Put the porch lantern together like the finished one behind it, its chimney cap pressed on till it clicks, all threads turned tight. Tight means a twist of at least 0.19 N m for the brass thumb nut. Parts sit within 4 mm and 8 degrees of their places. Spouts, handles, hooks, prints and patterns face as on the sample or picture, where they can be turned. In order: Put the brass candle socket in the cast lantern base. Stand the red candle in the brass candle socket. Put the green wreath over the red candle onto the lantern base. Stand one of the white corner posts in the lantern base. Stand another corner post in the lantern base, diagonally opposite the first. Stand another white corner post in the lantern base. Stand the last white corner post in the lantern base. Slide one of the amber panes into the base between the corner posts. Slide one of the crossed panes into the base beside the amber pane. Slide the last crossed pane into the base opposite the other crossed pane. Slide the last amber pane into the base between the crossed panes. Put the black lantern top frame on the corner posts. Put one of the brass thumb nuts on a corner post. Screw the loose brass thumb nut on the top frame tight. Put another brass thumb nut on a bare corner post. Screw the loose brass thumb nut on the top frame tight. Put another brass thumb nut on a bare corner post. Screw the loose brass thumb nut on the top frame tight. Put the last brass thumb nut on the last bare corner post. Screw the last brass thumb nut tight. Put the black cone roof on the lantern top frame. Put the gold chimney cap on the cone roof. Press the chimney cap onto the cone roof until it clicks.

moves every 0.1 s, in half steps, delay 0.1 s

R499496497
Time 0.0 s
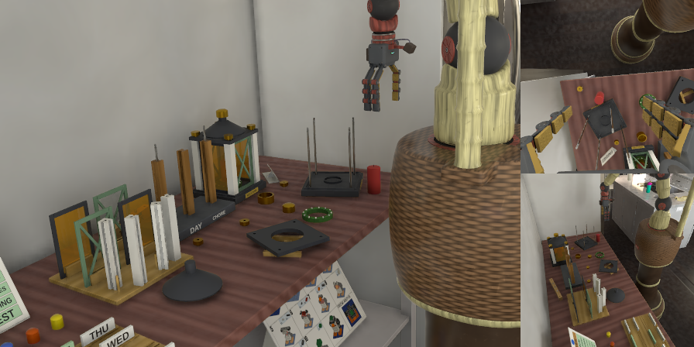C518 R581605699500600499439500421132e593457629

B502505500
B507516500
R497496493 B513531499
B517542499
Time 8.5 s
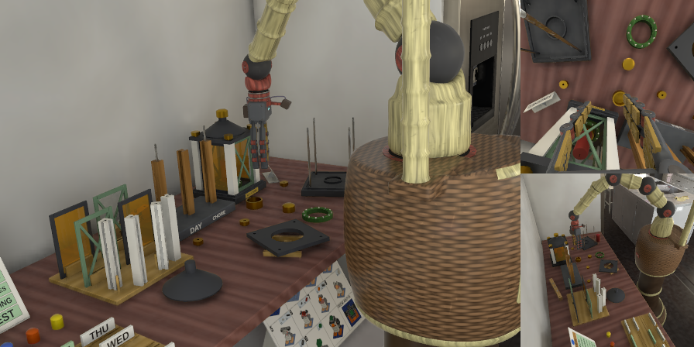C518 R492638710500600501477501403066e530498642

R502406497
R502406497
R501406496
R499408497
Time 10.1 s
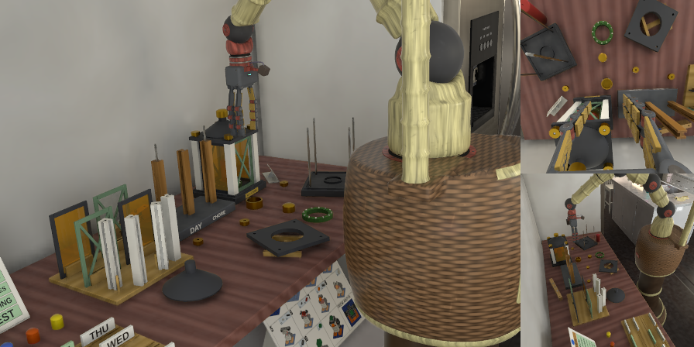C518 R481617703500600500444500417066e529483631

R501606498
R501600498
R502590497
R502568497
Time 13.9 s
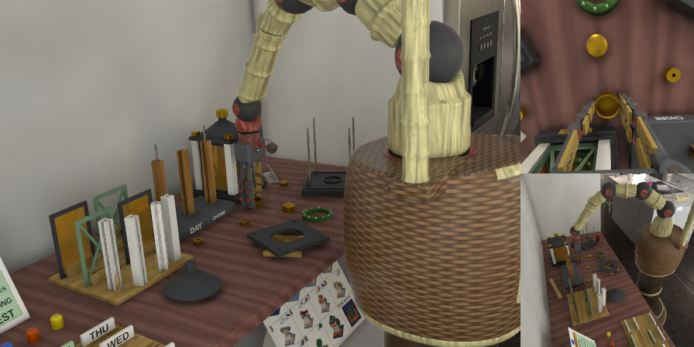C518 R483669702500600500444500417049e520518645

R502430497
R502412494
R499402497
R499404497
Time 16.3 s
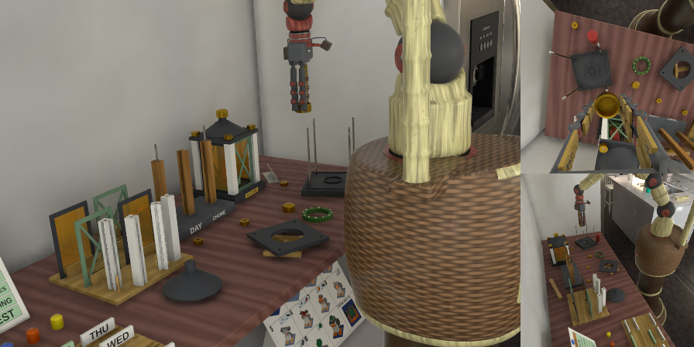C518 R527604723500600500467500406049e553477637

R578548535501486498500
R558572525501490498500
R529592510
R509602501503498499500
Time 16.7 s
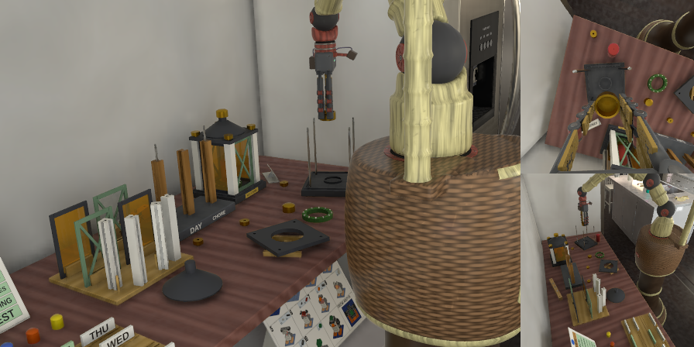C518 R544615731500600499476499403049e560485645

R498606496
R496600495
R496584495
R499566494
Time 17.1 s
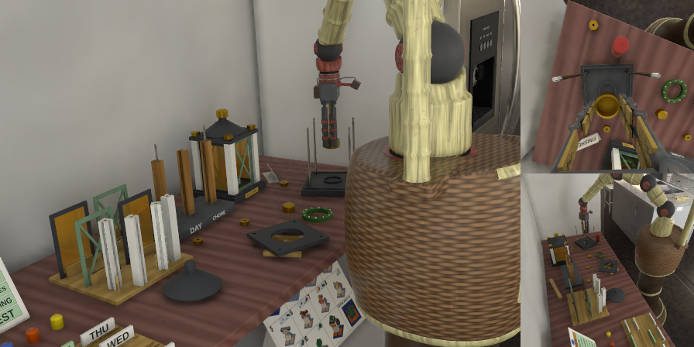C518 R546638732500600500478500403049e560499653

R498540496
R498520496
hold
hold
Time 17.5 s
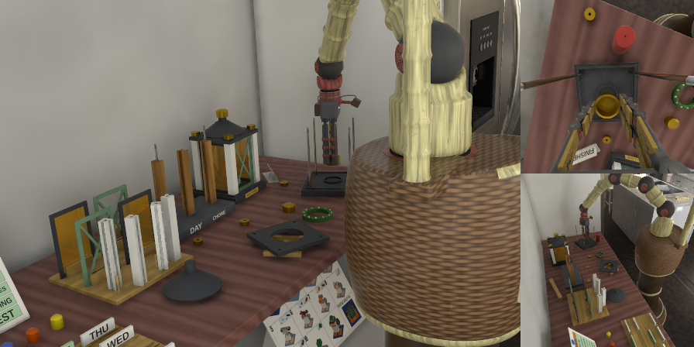C518 R546649732500600500477500403049e559506656

hold
R501496496
hold
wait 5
R499512497
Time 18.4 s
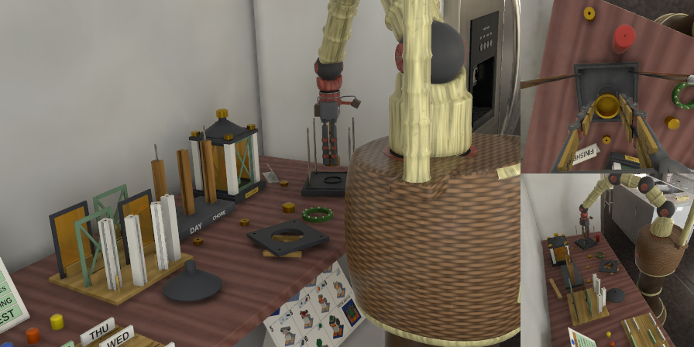C518 R546649732500600500477500403049e559506656

R501528498
R502542497
R501540498
R501536496
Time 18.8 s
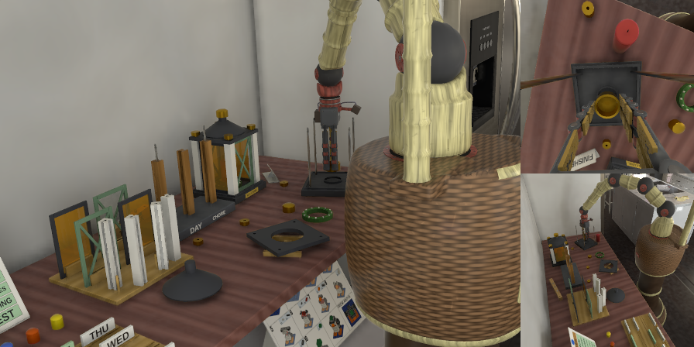C518 R546655732500600500477500403049e559511658

R499524497
R501518496
R501514496
hold
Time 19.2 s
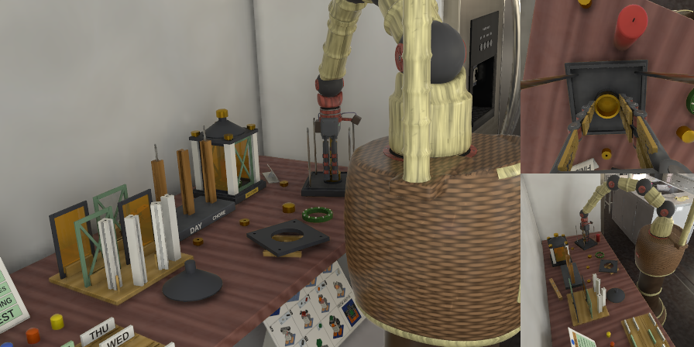C518 R546662732500600500477500403049e559516659

R499500497
hold
hold
R499500497500500500512
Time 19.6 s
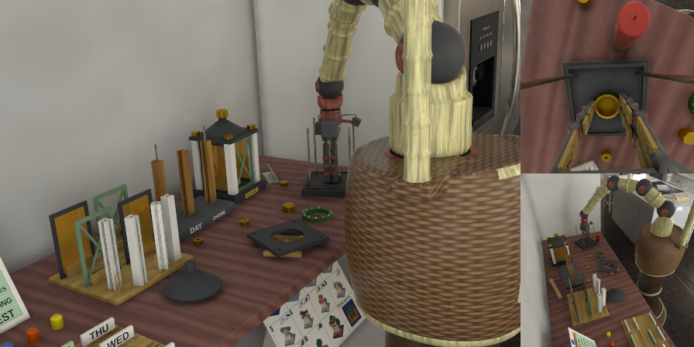C518 R546663732500600500477500403049e559517660

hold
hold
hold
hold
hold
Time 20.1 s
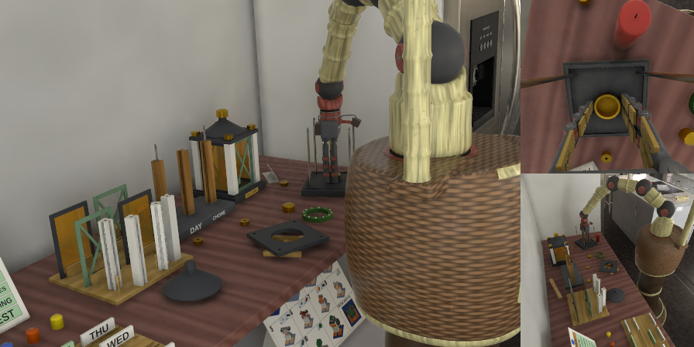C518 R546664732500600500477500403061e558517660

hold
hold
Re496502509
hold
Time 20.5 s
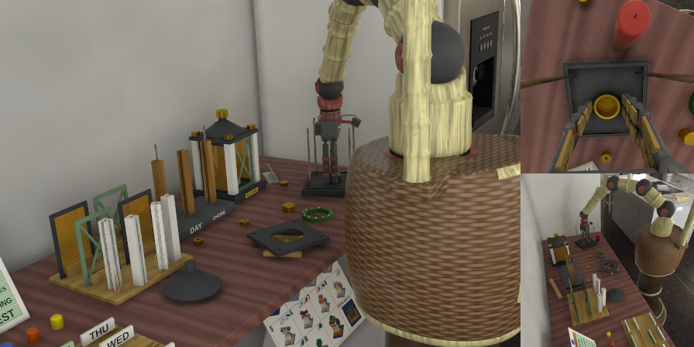C518 R546664732500600500477500403061e558517660

hold
hold
R502478497
R502458497
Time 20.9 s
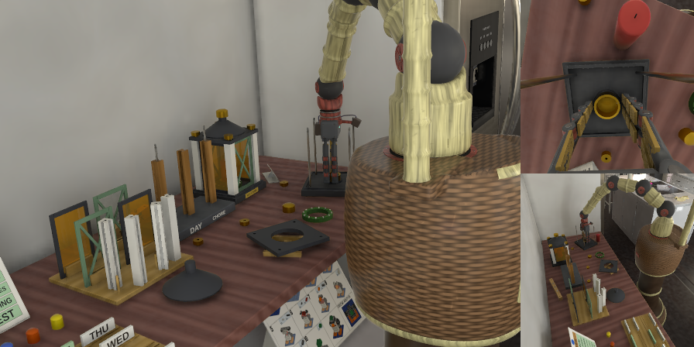C518 R546664732500600500477500403061e558517660

R499428497
R499410494
R499394497
R501392496
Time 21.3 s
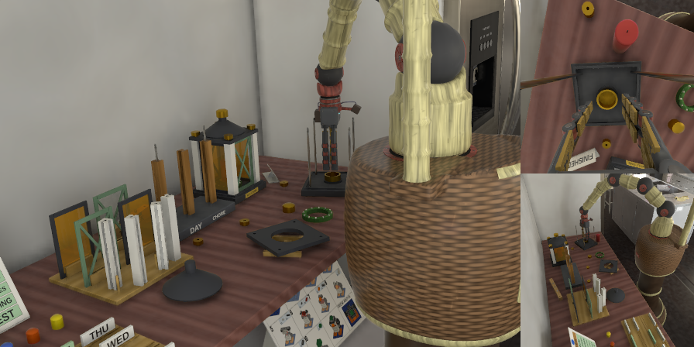C518 R546651732500600500477500403061e559506657

R501390498
R501394498
R499406497
R501422496
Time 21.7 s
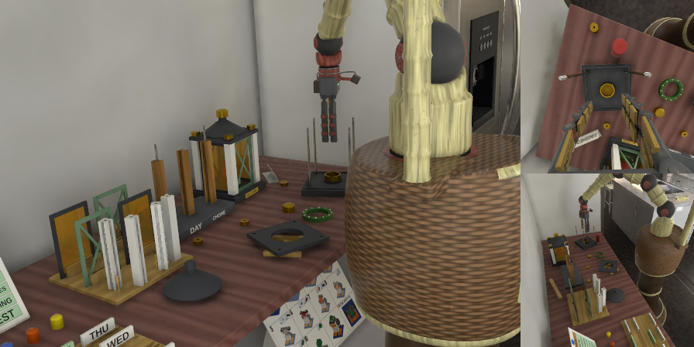C518 R546628732500600501477501403061e560492650

R499448497
R499470497
R501488496
hold
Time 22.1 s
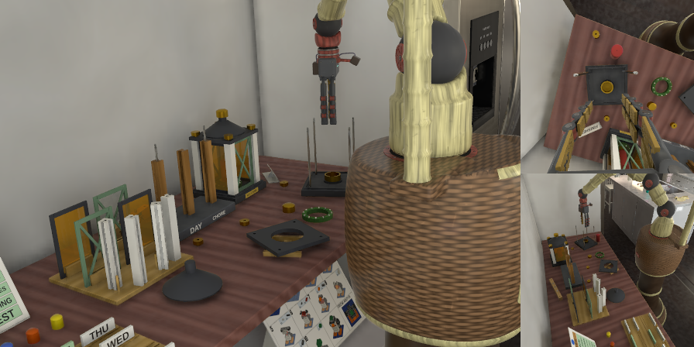C518 R546617732500600500477500403061e561486646

hold
hold
hold
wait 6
R503480495
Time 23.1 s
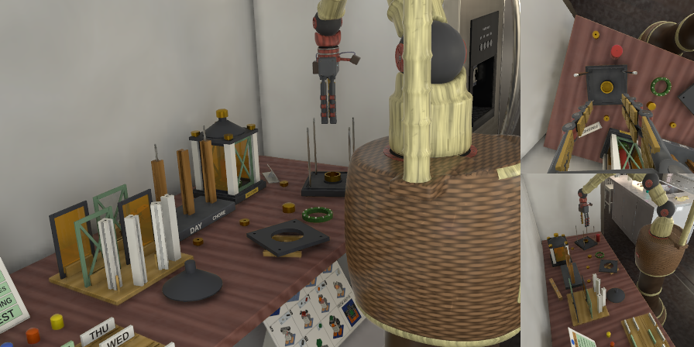C518 R546616732500600500477500403061e561485646

R512466489
R536464476
R562474460
R579484452
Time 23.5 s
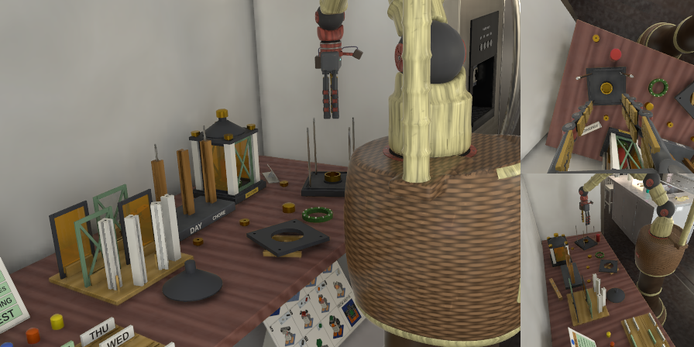C518 R549612730500600500477500403061e563481643

R587492448
R587504448
R579516452
R554548464
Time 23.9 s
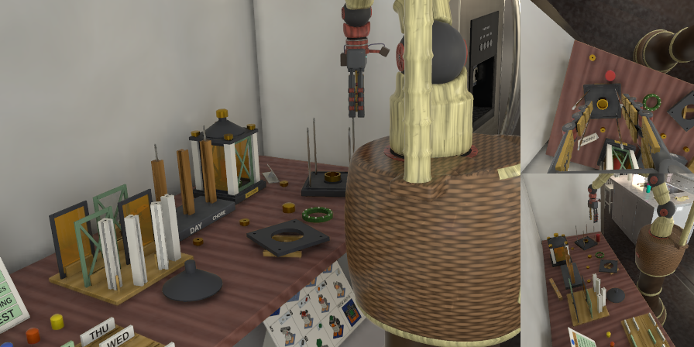C518 R567610719499600501477500403061e572474637

R527578482
R509596494
R501598498
R499590497
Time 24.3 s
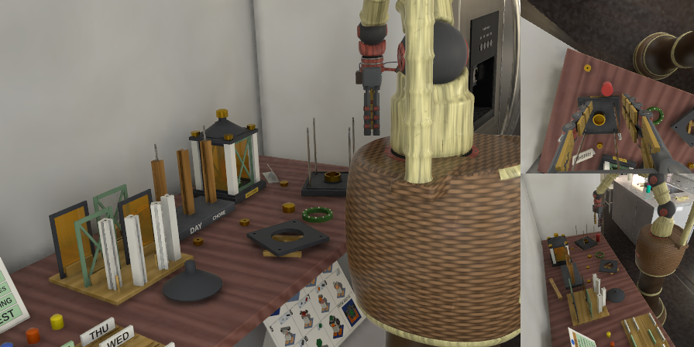C518 R575626715499600500477499403061e576481642

R502580494
R501558496
R501536496
R499514497
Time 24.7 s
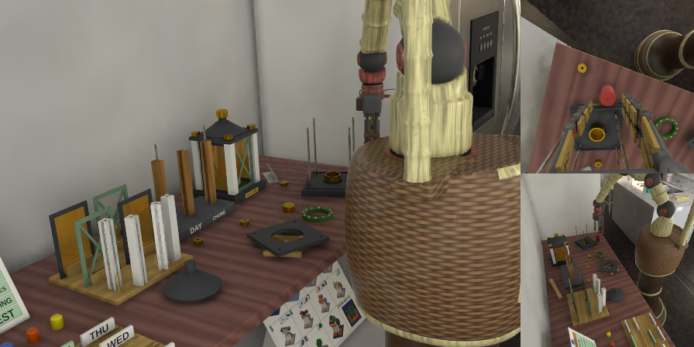C518 R575644715500600499477499403061e576492649

hold
hold
R501496498
hold
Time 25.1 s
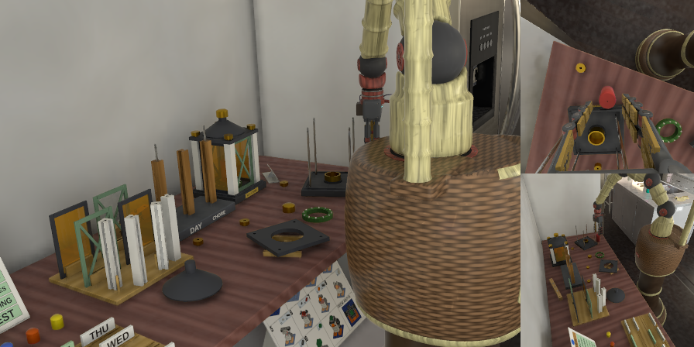C518 R575646715500600500477500403061e576494650

hold
hold
hold
R501512496
R501530496
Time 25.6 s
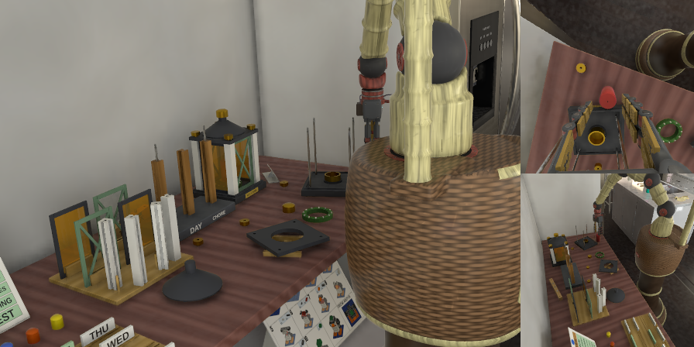C518 R575647715500600500477500403061e576494650

R501544496
R499548497
R499540497
R499526497
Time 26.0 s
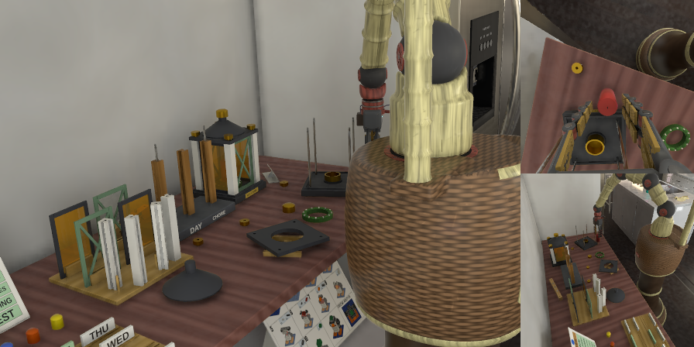C518 R575656715500600500477500403061e576500653

R501510496
hold
hold
hold
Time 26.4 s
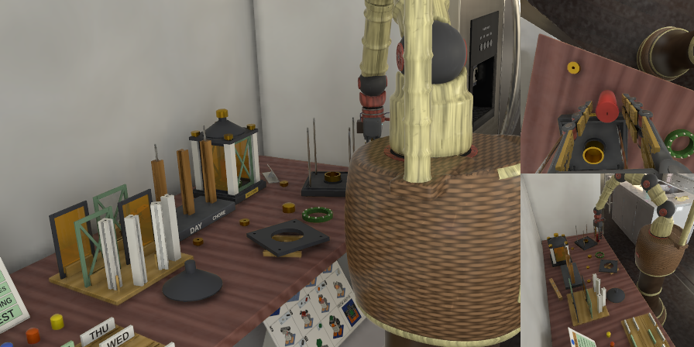C518 R575660715500600500477500403061e576503654

R501498498500500500465
hold
R499496497
hold
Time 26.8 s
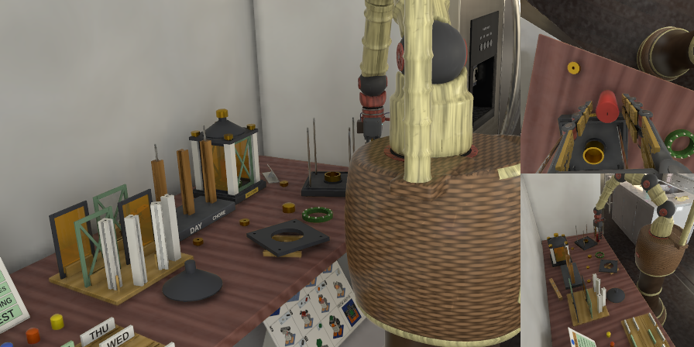C518 R575660715500600500477500403061e576504655

hold
hold
hold
hold
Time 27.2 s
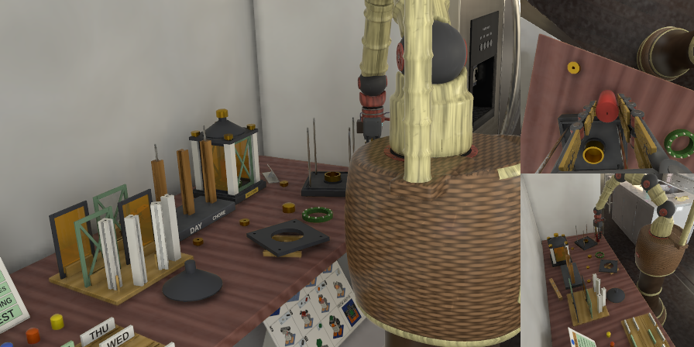C518 R575660715500600500477500403040e576503654

hold
hold
R501494498
R501478498
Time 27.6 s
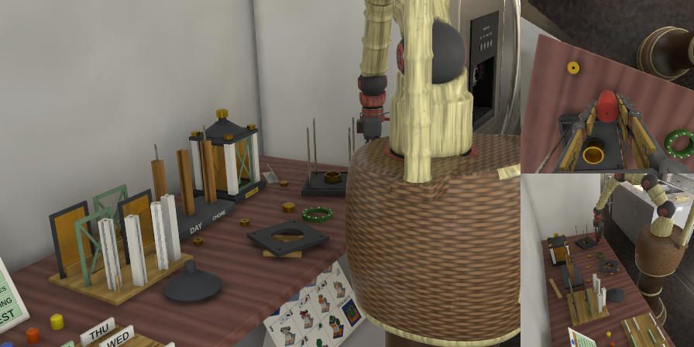C518 R575660715500600500477500403039e576503654

R499456497
R501432496
R501416496
R499406497
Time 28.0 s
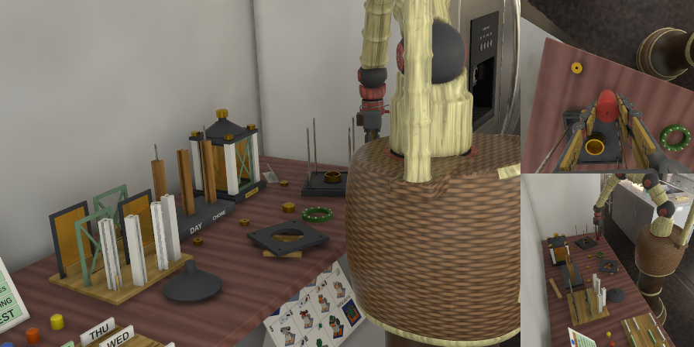C518 R575652715500600500477500403038e576497651

R499406497
R501408498
R501408498
R499408497
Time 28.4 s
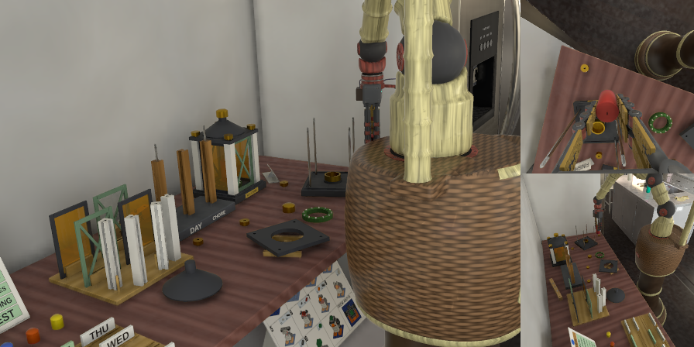C518 R575633715500600500477500403038e576484644

R499406497
R501406496
R497408498
R475418512
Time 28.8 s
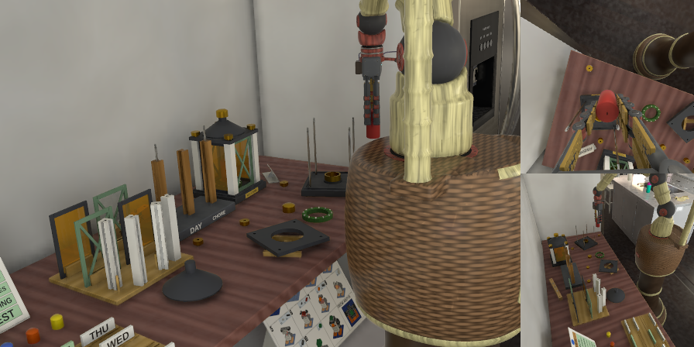C518 R575613715500600500477500403038e576473635

R450432526
R426462541
R412486551
R405502553
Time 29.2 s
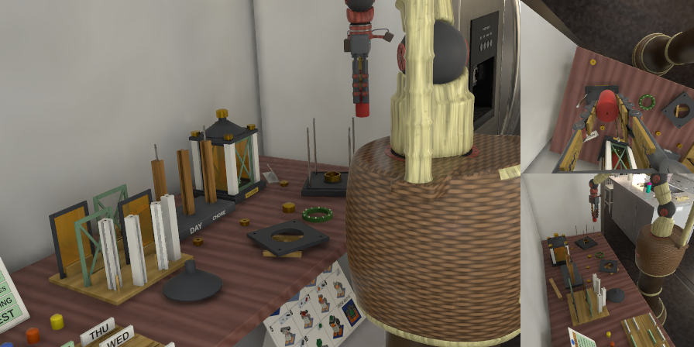C518 R565600720500600500477500403038e571470633

R413510549
R440544531
R468578514
R491600503
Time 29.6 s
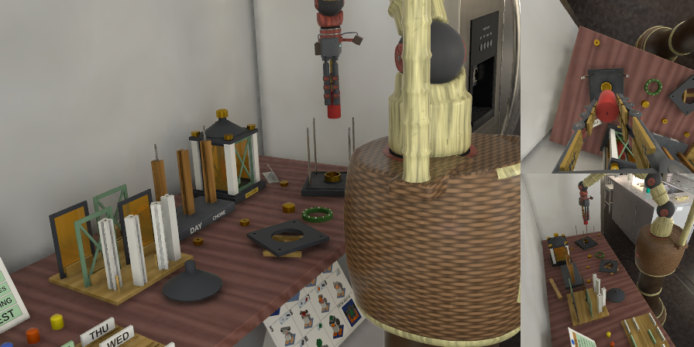C518 R547604731501600499477499403038e562480642

R500602500
R502604497
R502600494
R501582496
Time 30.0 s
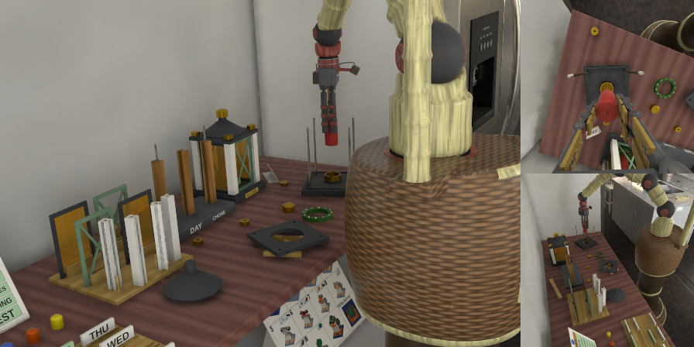C518 R546627732500600499477499403038e560492650

R501562496
R503538495
R503518495
R501502498
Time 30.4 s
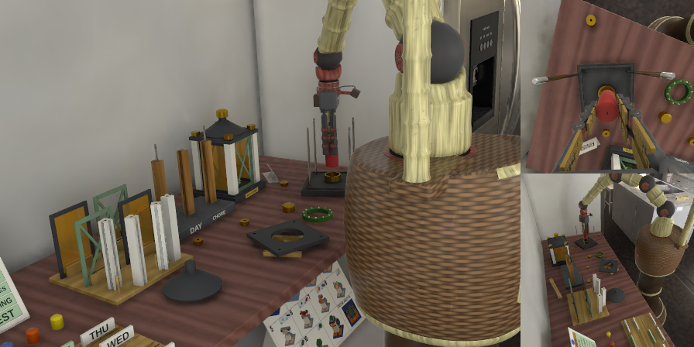C518 R545642731500600499477499403038e559501654

Re495504511
hold
hold
hold
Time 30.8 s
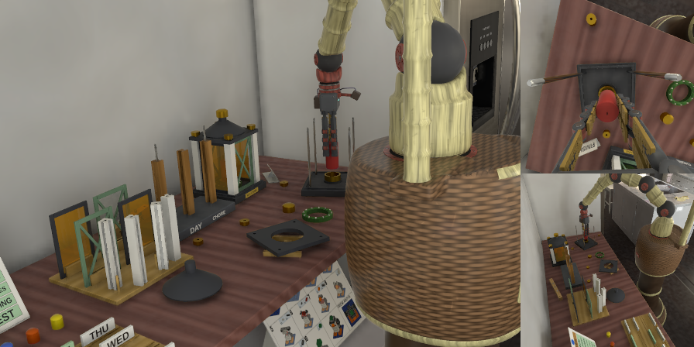C518 R546643732500600500477500403038e559502655

hold
hold
hold
R502512497
R501530498
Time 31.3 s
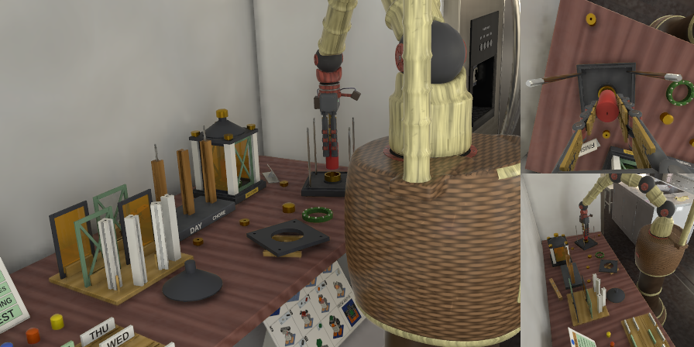C518 R546643732500600500477500403038e559502655

R501536498
R501528498
R501520498
R502520494
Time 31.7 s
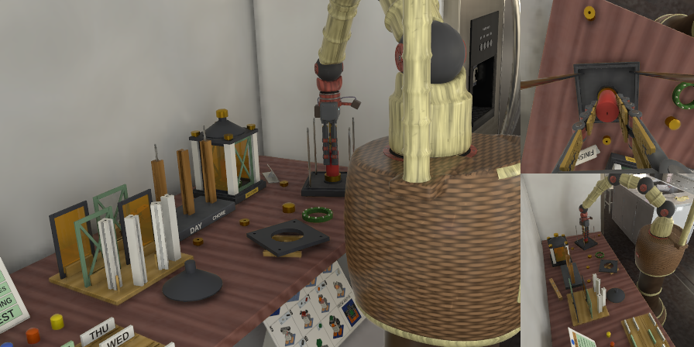C518 R546650732500600500477500403038e559507657

hold
R501512496
hold
hold
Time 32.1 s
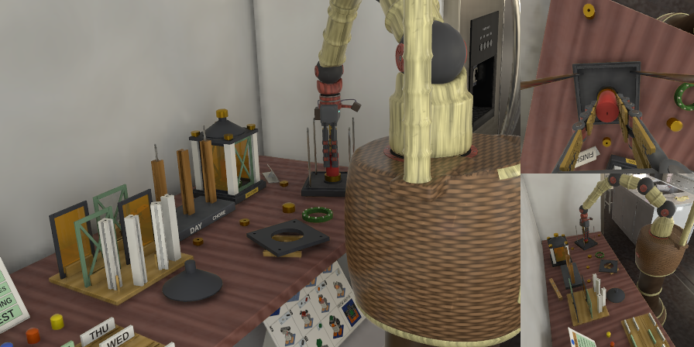C518 R546652732500600500477500403038e559508658

R502510494
R502514494
R501516496
R501516496
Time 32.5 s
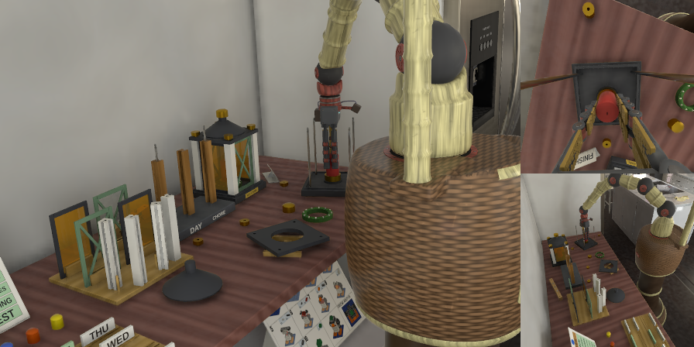C518 R546653732500600500477500403038e559509658

hold
hold
R502506494
R502498494
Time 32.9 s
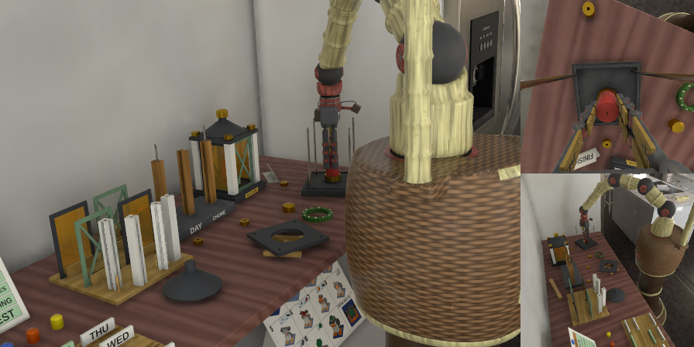C518 R546653732500600500477500403038e559510658

hold
hold
R502496494
hold
R502498494500500500513
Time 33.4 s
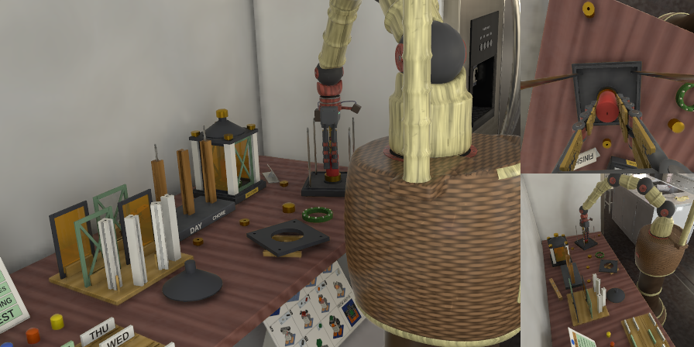C518 R546653732500600500477500403038e559509658

hold
hold
hold
hold
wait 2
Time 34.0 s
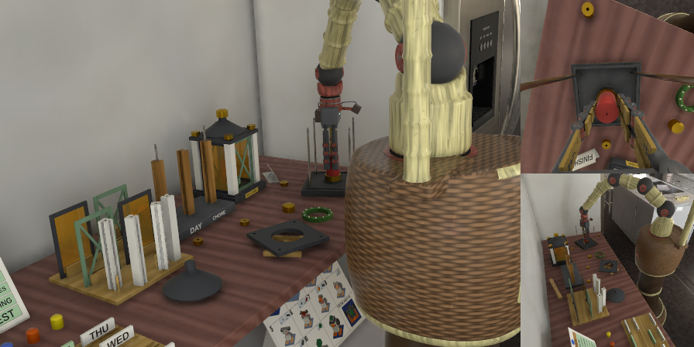C518 R546654732500600500477500403046e559509658

hold
hold
hold
R499476497500500500540
R499454497500500500540
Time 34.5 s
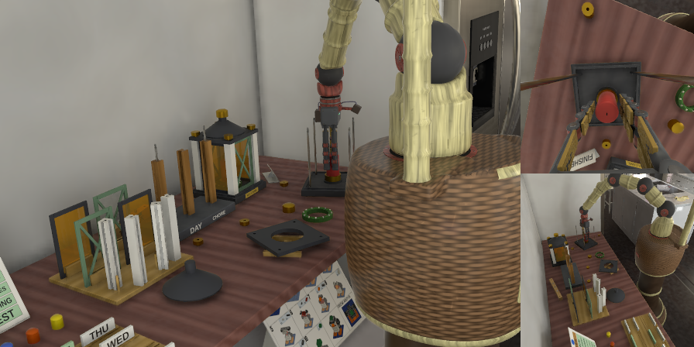C518 R546653732500600500477500403051e559509658

R499430497501500498540
R501418496500500500540
R499406497500500500540
R502406497500500500540
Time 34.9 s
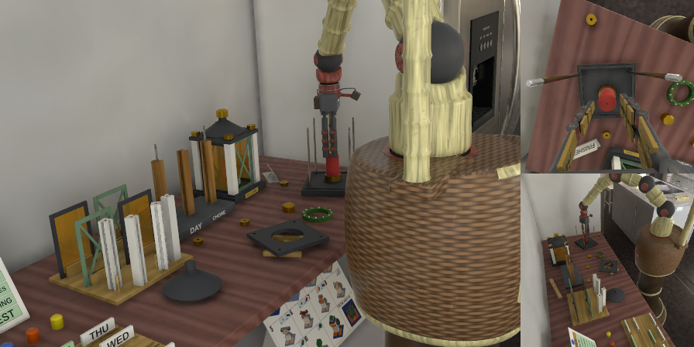C518 R546641732500600500477500403057e560500654

R501406498500500500539
R499408494
R495410479
R488418458
